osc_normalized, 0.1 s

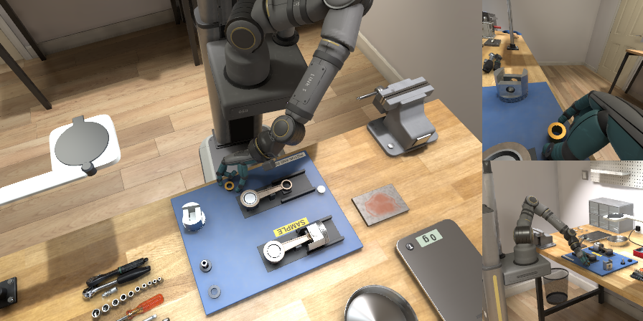R 400 -134 28, 46 -34 -82, -59 -80 0, 22, tips 13 15 105, 13 63 106, 5 36 62. Base. Camera 764 -169 766, -50 10 -86, 23 97 -3

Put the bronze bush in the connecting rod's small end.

[0.000, 0.000, 0.000, 0.000, 0.000, 0.000, 0.67, 0.000, 0.000, 0.000, 0.000, 0.000, 0.000, 0.000, 0.000, 0.000, 0.000, 0.000, 0.000]
